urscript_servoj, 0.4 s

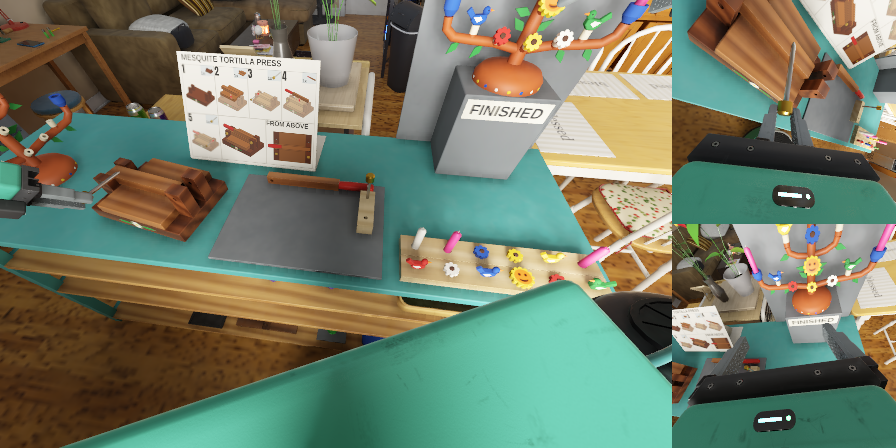R joints 64 99 -12 133 -97 87 54, 412 -463 477, 83 -21 -51, -28 -96 -5, 110. L joints 50 66 -39 99 -80 73 19, 617 367 168, 31 -55 -77, -18 -83 52, 21. Torso joints 616. Base. Camera 124 -22 559, 58 -18 -80, -29 -96 0
servoj([1.1090, 1.7252, -0.2120, 2.3277, -1.7013, 1.5215, 0.9405]) # right
rq_move(0) # right
servoj([0.8796, 1.1545, -0.6884, 1.7247, -1.3985, 1.2722, 0.3238]) # left
rq_move(207) # left
set_torso([0.616])
set_base([0.000, 0.000, 0.0000])

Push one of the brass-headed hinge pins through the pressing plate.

servoj([1.1083, 1.7251, -0.2119, 2.3279, -1.7022, 1.5220, 0.9408]) # right
servoj([0.7647, 1.1994, -0.6226, 1.5131, -1.3021, 1.2126, -0.2559]) # left
rq_move(255) # left
set_base([0.000, 0.000, 0.0003])
